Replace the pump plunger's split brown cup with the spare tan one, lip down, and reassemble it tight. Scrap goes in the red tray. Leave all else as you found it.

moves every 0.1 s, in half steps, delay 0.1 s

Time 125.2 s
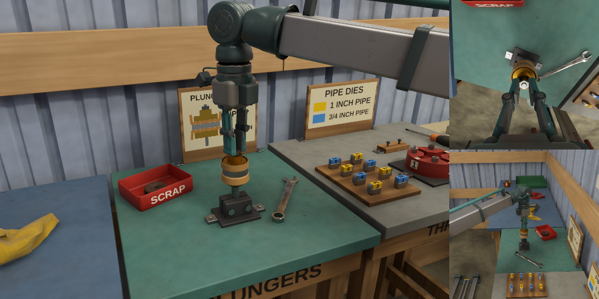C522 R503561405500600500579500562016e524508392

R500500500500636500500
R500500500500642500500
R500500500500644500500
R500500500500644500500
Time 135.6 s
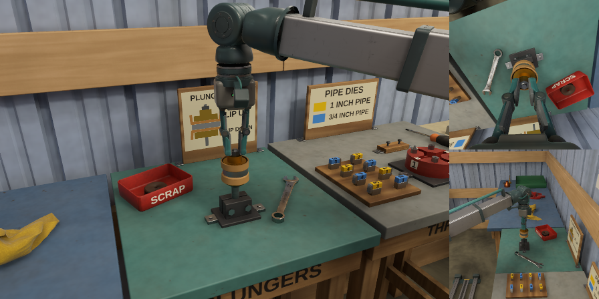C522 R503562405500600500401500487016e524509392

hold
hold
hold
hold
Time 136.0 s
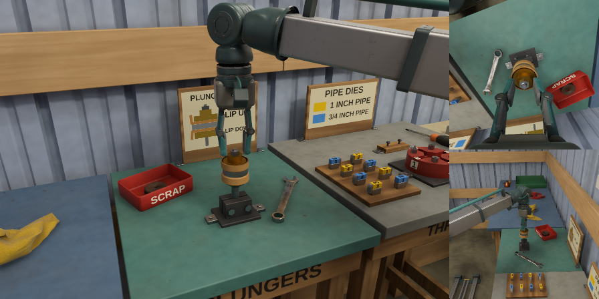C522 R503562405500600500401500488034e524509392

R503484501500500500506
R509454504500502500500
R530448518500510500500
R564470538500524500500
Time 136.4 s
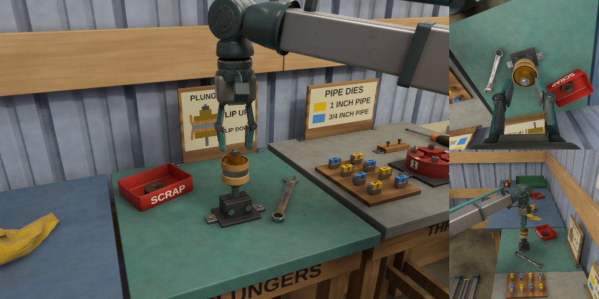C522 R504558405500600500401500488040e524506392

R591514553500536500500
R600556557500542500500
R595584553500542500500
R590598551500542500500
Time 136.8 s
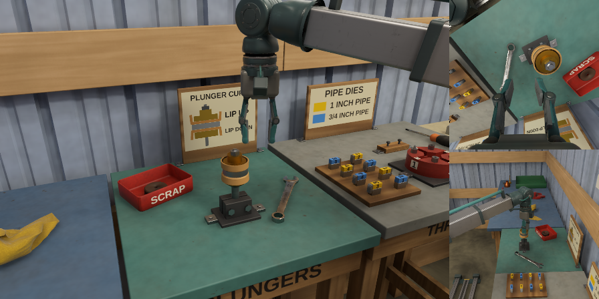C522 R517560413500600500400500507040e535506397

R582606549500540500500
R572608543500538500500
R554604532500528500500
R535592517502518499500
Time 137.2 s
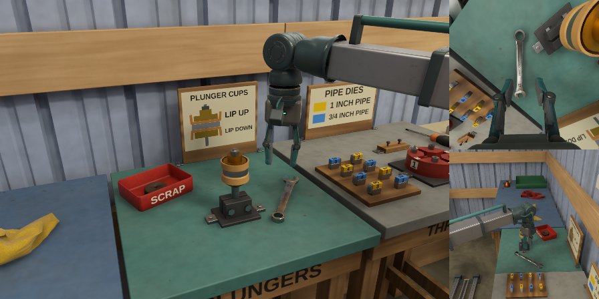C522 R530578421500600500404500529040e548520404

R516568509
R506538503
hold
hold
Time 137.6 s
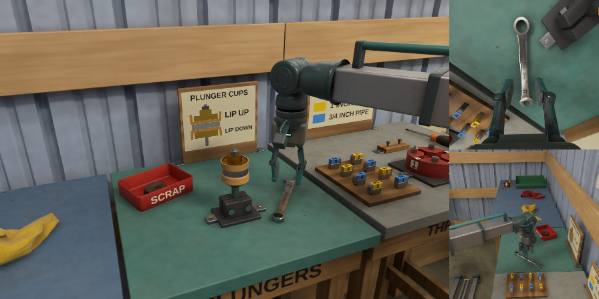C522 R533588422500600500406500534040e552531405

hold
R500526500
R500548500500498500500
R498560501
R500554500
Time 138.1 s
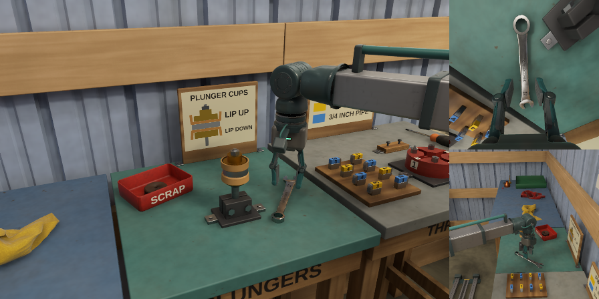C522 R533593422500600500406500534040e552537405

R500534500
R500518500
hold
R500502500500500500460
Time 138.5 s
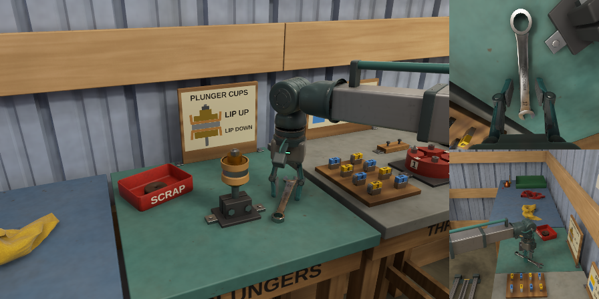C522 R533598423500600500406500533040e552540405

R500500500
hold
hold
hold
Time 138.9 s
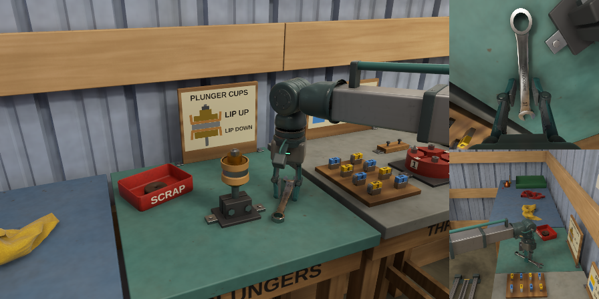C522 R533598423500600500406500533017e552540405

hold
hold
hold
R500468500
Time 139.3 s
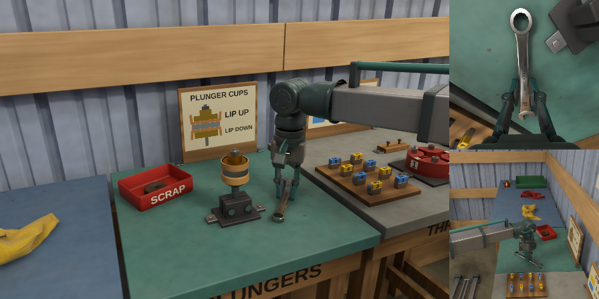C522 R533598423500600500406500533017e552540405

R499434498
R493398488
R485380472500498500500
R471382447500494500500
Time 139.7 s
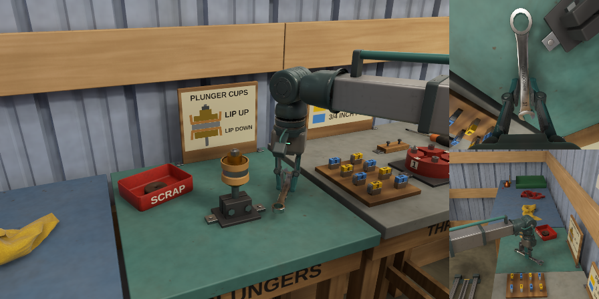C522 R533590422500600500406500533017e551533405

R459390426500490500500
R453402410500488500500
R446408402500486500500
R443416397498486501500
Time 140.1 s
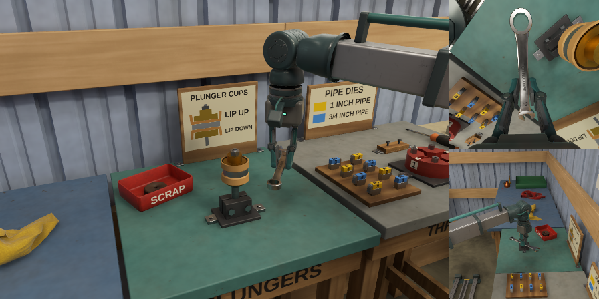C522 R527572412500600501404500529017e547518396

R441422393498486501500
R438436388498486501500
R437452382500486500500
R432468377500488500500
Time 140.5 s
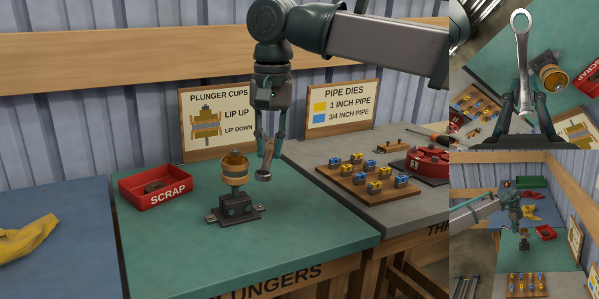C522 R517558393500600500402500521017e537505377

R433486379499488498500
R438506404498490501500
R446524436498490501500
R462534477
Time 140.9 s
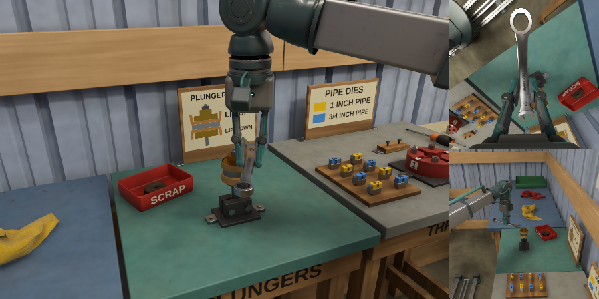C522 R507556376500600501401500515017e529504365

R478536505
R490526515
hold
hold
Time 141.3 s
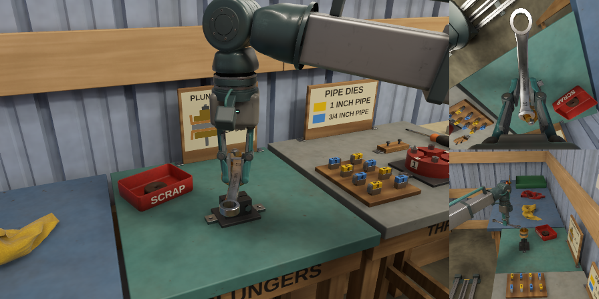C522 R503561374500600500401500512017e525508364

hold
hold
R500500512
R497502524
R496502530
